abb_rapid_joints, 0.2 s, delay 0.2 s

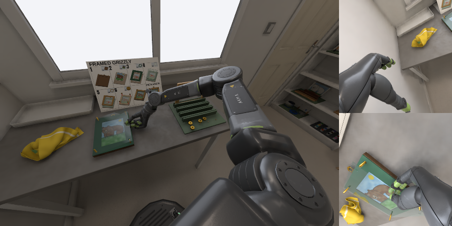R joints 100 47 -121 92 -52 31 -59, 545 -120 52, 24 94 -23, -1 -23 -97, 0, tips 14 40 123, 24 52 125, 6 51 125, -10 43 56, -22 41 51. L joints 59 120 -19 124 114 -74 21, 298 407 348, 0 0 -100, -100 0 0, 96, tips 15 12 123, 21 -106 124, 4 -106 125, -13 -107 122, -28 -104 102. Torso joints 230. Base. Head -36 41. Camera 109 -49 540, 55 -45 -71, -59 -81 6
T_ROB_R: MoveAbsJ [100.4,46.7,-120.5,92.4,-52.0,31.4,-58.5], vmax, fine, tool0;
T_ROB_R: g_MoveTo 0.0;
T_ROB_R: Set_thumb [14.5,40.1,123.2];
T_ROB_R: Set_index [24.0,52.4,125.4];
T_ROB_R: Set_middle [6.3,51.4,125.4];
T_ROB_R: Set_ring [-10.2,42.7,55.8];
T_ROB_R: Set_little [-21.8,41.5,51.2];
T_ROB_L: MoveAbsJ [58.7,119.9,-19.0,123.8,114.0,-73.9,21.2], vmax, fine, tool0;
T_ROB_L: g_MoveTo 96.0;
T_ROB_L: Set_thumb [15.0,12.0,123.1];
T_ROB_L: Set_index [21.1,-105.6,124.2];
T_ROB_L: Set_middle [4.0,-106.2,125.3];
T_ROB_L: Set_ring [-12.6,-106.9,121.5];
T_ROB_L: Set_little [-28.2,-104.4,102.2];
Set_torso [230.4];
Set_base [0.0,0.0,0.0];
Set_head [-36.1,40.5];

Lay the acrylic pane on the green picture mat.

T_ROB_R: MoveAbsJ [105.7,43.0,-125.9,92.5,-56.3,33.5,-50.9], vmax, fine, tool0;
T_ROB_R: Set_thumb [16.6,72.2,105.2];
T_ROB_R: Set_index [20.2,37.9,119.3];
T_ROB_R: Set_middle [4.9,33.4,113.5];
T_ROB_R: Set_ring [-10.6,42.2,56.2];
T_ROB_R: Set_little [-21.2,41.0,51.7];
Set_base [0.0,0.1,0.0];
